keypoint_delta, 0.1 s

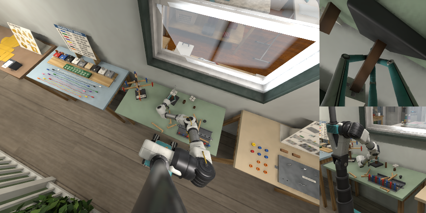R 166 1117 620, 55 26 79, -82 1 57, 22, tips 0 -1 193, -23 -2 189, 24 -14 183. Base. Camera 1180, 0 93 38, 100 0 0

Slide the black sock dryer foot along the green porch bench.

R484502484532500479468500523t500521490i482479482m512493492 B500500500
